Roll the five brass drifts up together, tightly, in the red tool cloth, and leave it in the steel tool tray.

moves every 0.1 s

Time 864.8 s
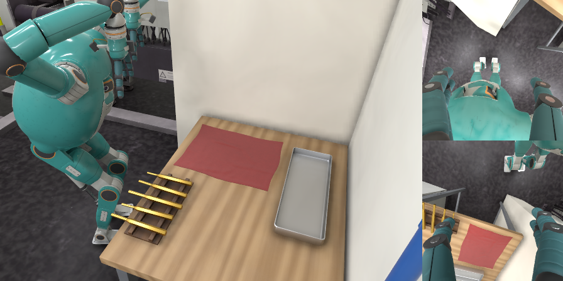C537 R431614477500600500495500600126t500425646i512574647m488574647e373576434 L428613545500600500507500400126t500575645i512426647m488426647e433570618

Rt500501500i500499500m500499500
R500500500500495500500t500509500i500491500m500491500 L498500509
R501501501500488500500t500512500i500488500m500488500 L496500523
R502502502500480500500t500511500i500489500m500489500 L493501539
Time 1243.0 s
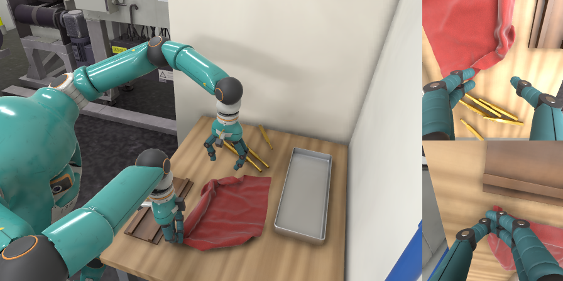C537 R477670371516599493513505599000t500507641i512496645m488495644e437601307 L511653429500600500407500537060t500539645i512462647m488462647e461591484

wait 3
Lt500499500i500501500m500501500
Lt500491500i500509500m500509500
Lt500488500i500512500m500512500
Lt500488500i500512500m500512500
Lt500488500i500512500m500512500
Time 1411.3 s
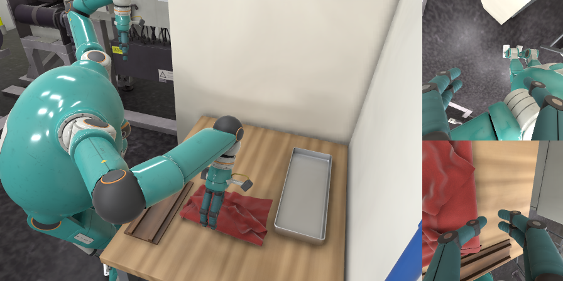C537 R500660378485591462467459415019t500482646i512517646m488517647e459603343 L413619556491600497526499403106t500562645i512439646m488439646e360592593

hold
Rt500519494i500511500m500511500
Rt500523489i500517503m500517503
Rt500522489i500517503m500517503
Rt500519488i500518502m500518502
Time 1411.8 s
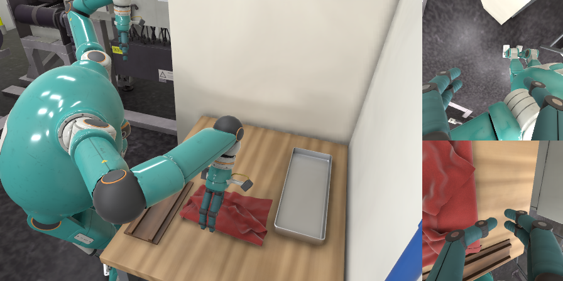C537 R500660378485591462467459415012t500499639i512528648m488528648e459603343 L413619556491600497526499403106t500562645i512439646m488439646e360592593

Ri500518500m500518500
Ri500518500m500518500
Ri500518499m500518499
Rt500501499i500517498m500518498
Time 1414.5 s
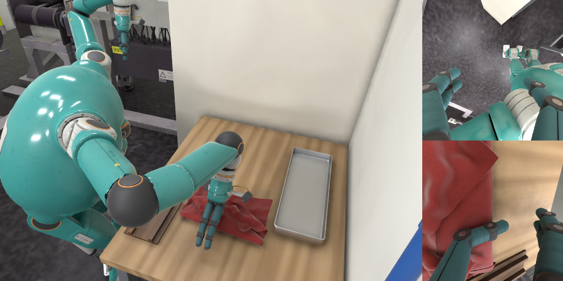C537 R502673382485591462467460415047t500515628i512579644m488579644e465608345 L413619556491600497526499403106t500562645i512439646m488439646e360592593

R508501519t500499500
R508501520
R508501520
R508501519
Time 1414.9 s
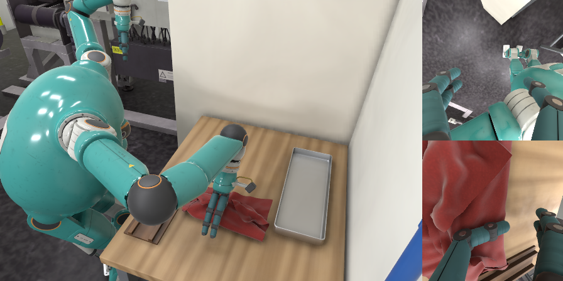C537 R505674390485591463467460415046t500516627i512579644m488579644e473612350 L413619556491600497526499403106t500562645i512439646m488439646e360592593

R508501519
R508501519
R508501519
R508501518
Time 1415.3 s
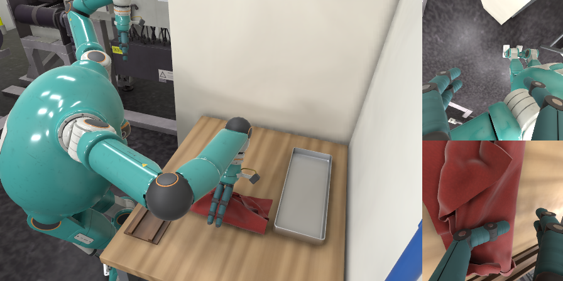C537 R509674399485591463467460415046t500516627i512579644m488579644e480616356 L413619556491600497526499403106t500562645i512439646m488439646e360592593

R507501516
R504501510
hold
hold
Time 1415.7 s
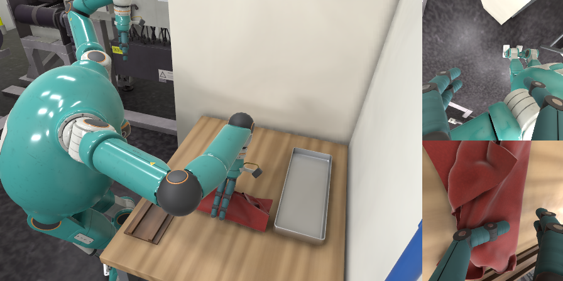C537 R511674403485592463467460415046t500516627i512579644m488579644e483617359 L413619556491600497526499403106t500562645i512439646m488439646e360592593

hold
R500501500499500500500
R500496500
R500486500500500500500e499488500
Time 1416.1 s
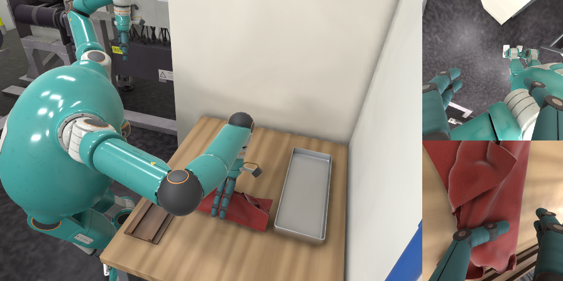C537 R511673403485591462467459415047t500515627i512579644m488579644e483617360 L413619556491600497526499403106t500562645i512439646m488439646e360592593

R498478496e495480497
R495476489e488478492
R492483480e482481485
R488493471e476489479
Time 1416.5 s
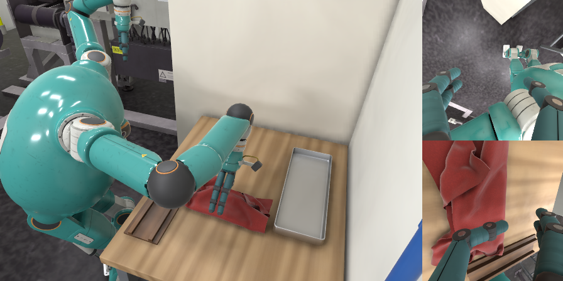C537 R509665400485591462467459415048t500514628i512579644m488579644e479608356 L413619556491600497526499403106t500562645i512439646m488439646e360592593

R488498470
R491500476
R495500485
R498500494
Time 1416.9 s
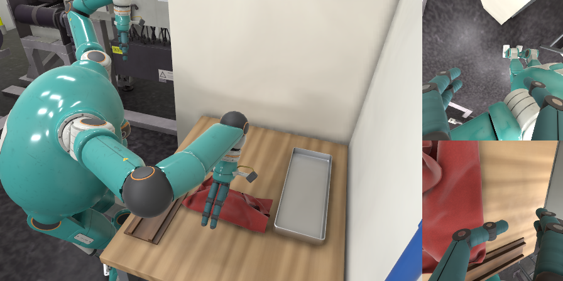C537 R505664388485591462467459415048t500514628i512579644m488579644e470606349 L413619556491600497526499403106t500562645i512439646m488439646e360592593

hold
hold
hold
hold
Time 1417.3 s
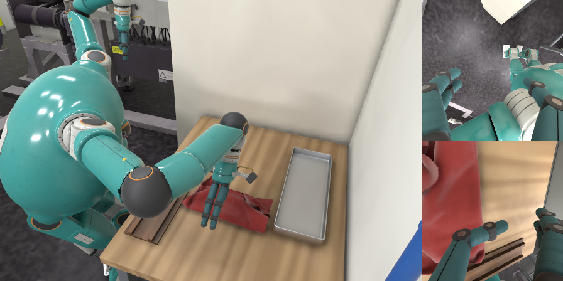C537 R504664388485591462467459415048t500514628i512579644m488579644e469606349 L413619556491600497526499403106t500562645i512439646m488439646e360592593

R504500510
R508500521
R512500530
R514501534e527504525
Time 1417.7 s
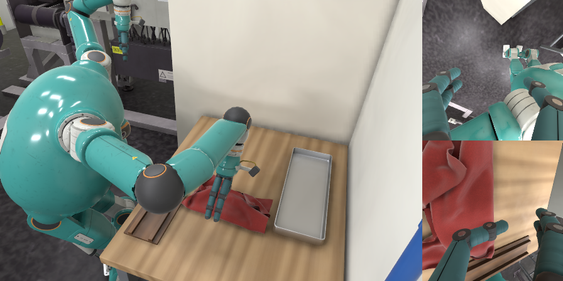C537 R508664396485591462467459415048t500514628i512579644m488579644e476608354 L413619556491600497526499403106t500562645i512439646m488439646e360592593

R511508527e521501522
R507514517
R503516507
R501515502
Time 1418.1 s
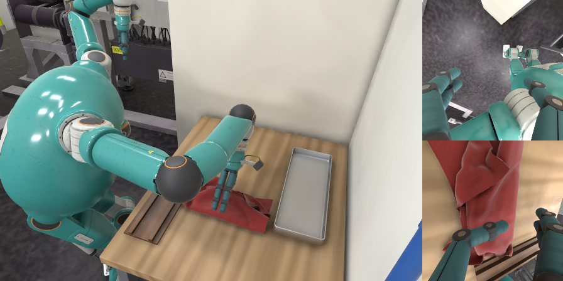C537 R511669404485591462467459415048t500514628i512579644m488579644e483610361 L413619556491600497526499403106t500562645i512439646m488439646e360592593

R500514500
R500512500
R500507500
hold
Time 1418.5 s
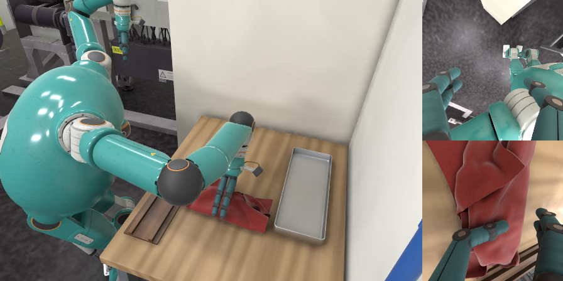C537 R511673404485591462467459415047t500515628i512579644m488579644e484612361 L413619556491600497526499403106t500562645i512439646m488439646e360592593

hold
hold
hold
hold
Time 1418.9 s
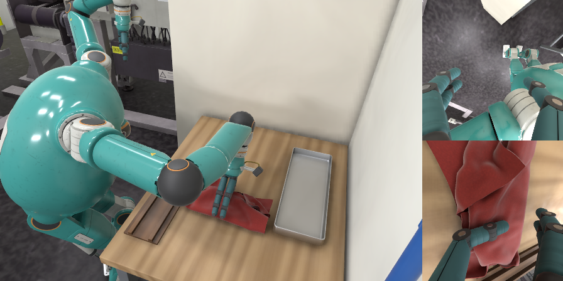C537 R511673404485591462467459415047t500515627i512579644m488579644e484612361 L413619556491600497526499403106t500562645i512439646m488439646e360592593

R499501499
R497501493
R495501487
R493501483
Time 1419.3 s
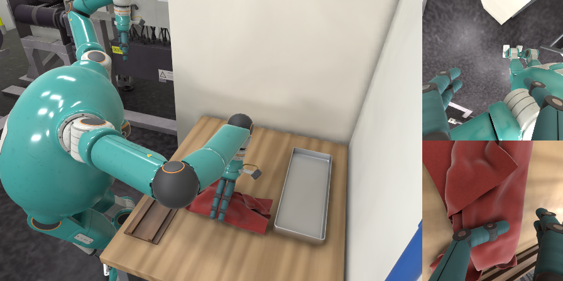C537 R510674401485591462467459415047t500515627i512579644m488579644e482611359 L413619556491600497526499403106t500562645i512439646m488439646e360592593

R493501482
R493501481
R492501481
R492501481
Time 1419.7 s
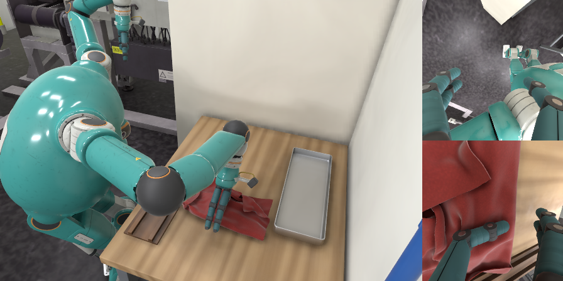C537 R507674393485591462467459415047t500516627i512579644m488579644e475609353 L413619556491600497526499403106t500562645i512439646m488439646e360592593

R493501481
R493501481
R492501481
R492501481
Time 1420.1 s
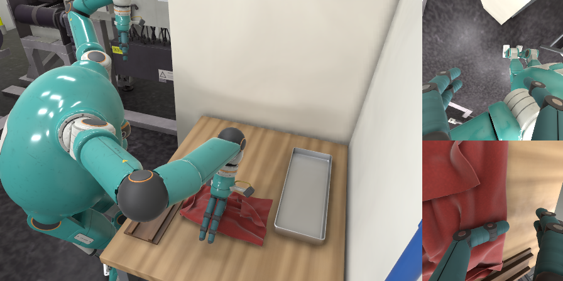C537 R503674385485591462467459415047t500516627i512579644m488579644e468607348 L413619556491600497526499403106t500562645i512439646m488439646e360592593

R493501482
R493501482
R492501481
R493501482
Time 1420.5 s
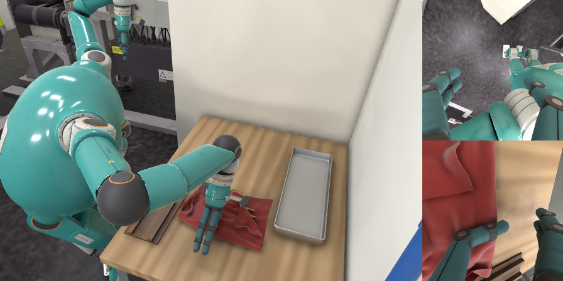C537 R500674376485591462467459415047t500515627i512579644m488579644e460604344 L413619556491600497526499403106t500562645i512439646m488439646e360592593

R493501484
R496501490
hold
hold
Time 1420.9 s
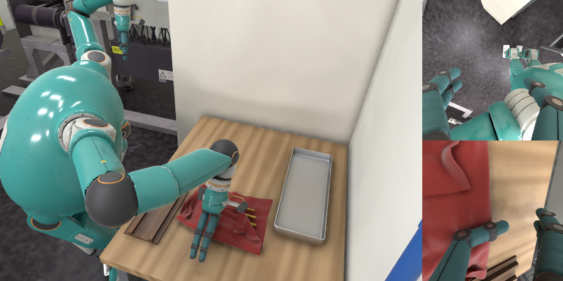C537 R498674373485591462467459415047t500515627i512579644m488579644e456603342 L413619556491600497526499403106t500562645i512439646m488439646e360592593

hold
hold
R500490500
R500478501500500500500
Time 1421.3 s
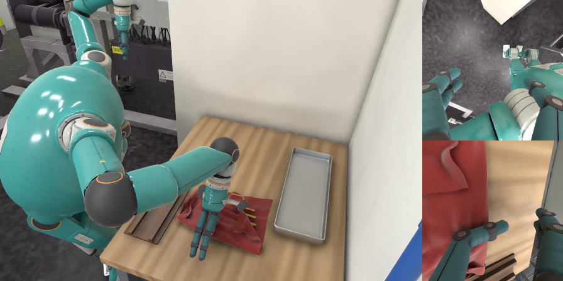C537 R498671373485591462467459415048t500515628i512579644m488579644e456603342 L413619556491600497526499403106t500562645i512439646m488439646e360592593

R501471503501500500500
R503471507502500499500
R508477519505500498500
R514484531507500497500
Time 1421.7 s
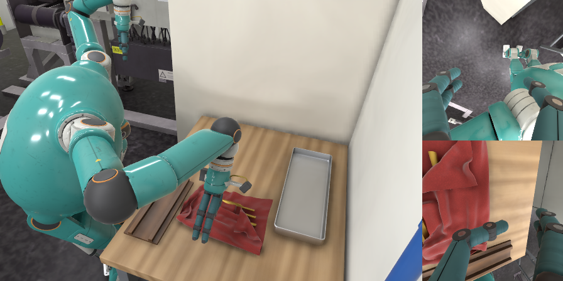C537 R501659379488594467466465413048t500514628i512579644m488579644e456601342 L413619556491600497526499403106t500562645i512439646m488439646e360592593

R517489537509500497500
R517490539510500497500
R516490537509500496500
R515491535509500496500
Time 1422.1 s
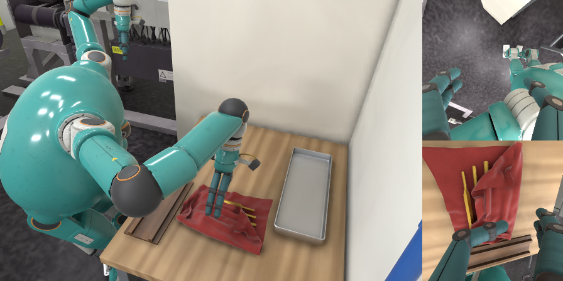C537 R508655396493598480465479409048t500514628i512579644m488579644e466603347 L413619556491600497526499403106t500562645i512439646m488439646e360592593

R512493528507500497500e514500510
R509495520505500498500e510498508
R504498511503500499500
R501500503
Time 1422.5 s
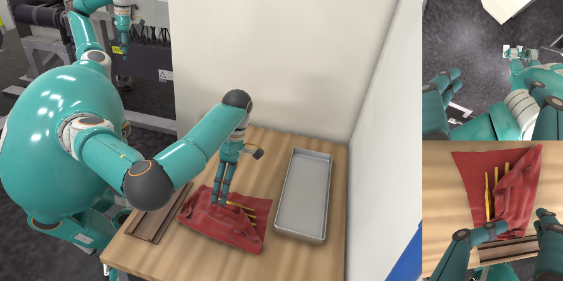C537 R511653404495599487464486408048t500514628i512579644m488579644e470603351 L413619556491600497526499403106t500562645i512439646m488439646e360591593

hold
hold
Rt500482514i500496501m500496501
Rt500478514i500487504m500488504
Rt500478513i500482506m500482506
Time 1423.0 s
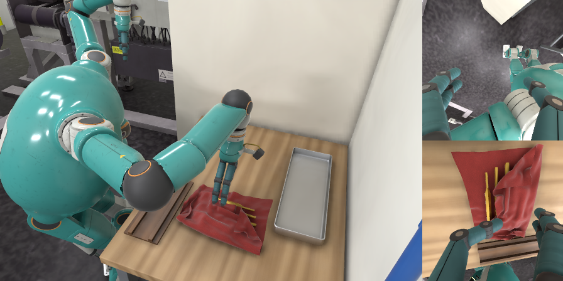C537 R511653403495599487464486408053t500507635i512577645m488577645e470603351 L413619556491600497526499403106t500562645i512439646m488439646e360591593

Rt500485507i500482505m500482505
Ri500482504m500482504
Ri500482503m500482503
Ri500482502m500481502
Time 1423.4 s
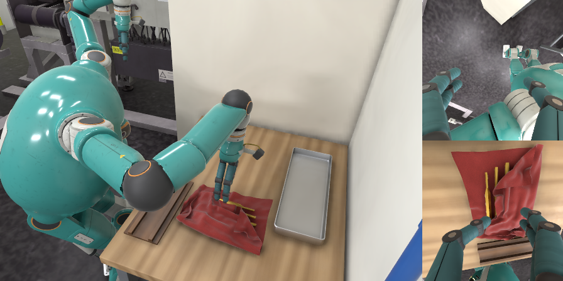C537 R511653403495599487464486408049t500488645i512553651m488554651e470603351 L413619556491600497526499403106t500562645i512439646m488439646e360591593

Ri500482501m500482501
Ri500482500m500482500
Ri500482499m500482499
Ri500482498m500482498
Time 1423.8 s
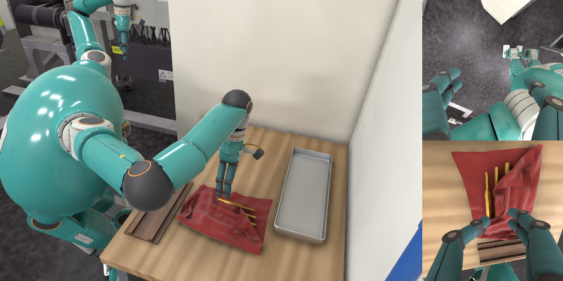C537 R511653403495599487464486408028t500488645i512532652m488533652e470603351 L413619556491600497526499403106t500562645i512439646m488439646e360591593

Ri500482497m500482497
R500501501t500504500i500480495m500480495
R502508508497500501500i500483496m500483496
R505515514494500503500t500505500i500488497m500488497
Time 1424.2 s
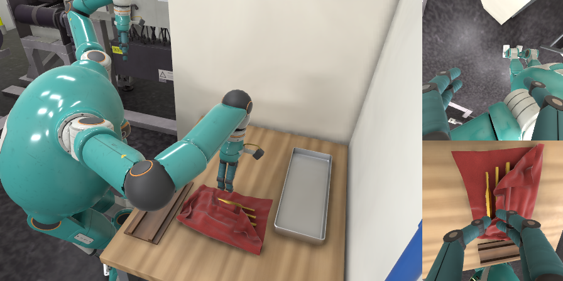C537 R512654404495599486464486408007t500489645i512513649m488513649e472604352 L413619556491600497526499403106t500562645i512439646m488439646e360591593

R506519517492500503500t500505500
R506520517492500503500t500503499i500496499m500496499
R505519514494500502500t500510495i500491496m500491496
R503518509496500501500t500518490i500485493m500485493
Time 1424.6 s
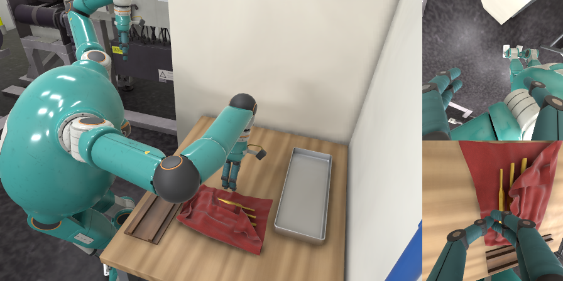C537 R514663412490596475466473410000t500494645i512504646m488504646e483609361 L413619556491600497526499403106t500562645i512439646m488439646e360591593

R501516505t500519489i500484492m500484492
R500513501499500500500t500511494i500491495m500491495
R499510497t500504498i500496498m500496498
R498507494t500499500i500501500m500501500
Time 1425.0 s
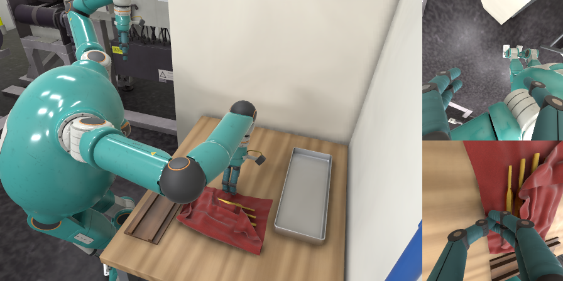C537 R514669412489596472466470411000t500496644i512502645m488502645e485611362 L413619556491600497526499403106t500562645i512439646m488439646e360591593

R497503492i500499500
R496501491t500508496i500493497m500493497
R496500491t500517491i500486493m500486493
R496501492t500521488i500483491m500483491
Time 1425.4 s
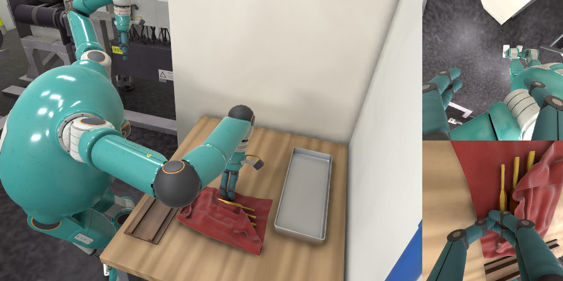C537 R513670408490596472465471411000t500496644i512502645m488502645e482611359 L413619556491600497526499403106t500562645i512439646m488439646e360591593

R498502495
R499504497
hold
Rt500513492i500489494m500489494
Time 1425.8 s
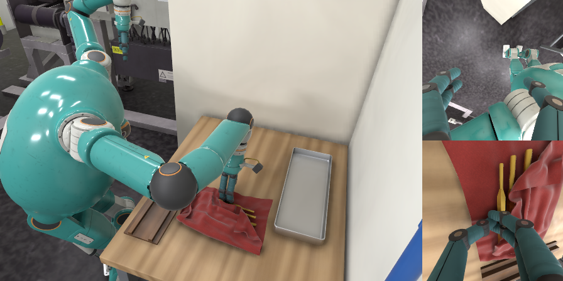C537 R512671407490596472466471411000t500498643i512501645m488501645e481611358 L413619556491600497526499403106t500562645i512439646m488439646e360591593

Rt500518489i500485492m500485492
hold
hold
hold
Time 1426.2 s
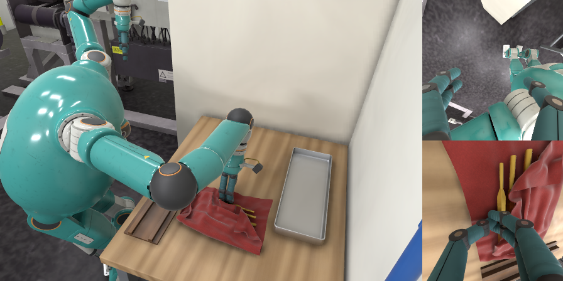C537 R512671407490596472465471411000t500499643i512501645m488501645e481611358 L413619556491600497526499403106t500562645i512439646m488439646e360591593

R500501500t500517489i500486492
R500502499t500504496i500498497m500498497
R499501498t500483502i500517502m500518502
R499499497t500462503i500540502m500541502
